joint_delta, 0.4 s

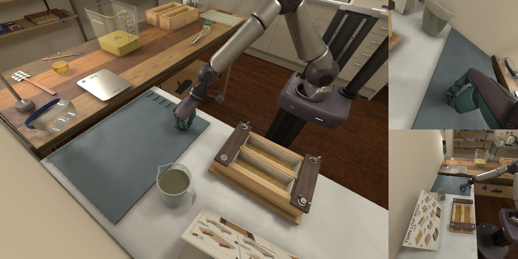R joints 63 46 26 91 12 16 -48, 523 -358 25, 0 0 -100, 98 -21 0, 6, tips 14 33 125, 23 51 126, 6 57 126, -10 40 61, -21 40 55. Torso joints 662. Base. Camera 946 -46 625, -55 -35 -76, -59 81 5

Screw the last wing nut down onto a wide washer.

R498475497497502524511494t502513496i500498498m499493497r500501497l500500498 B500500500
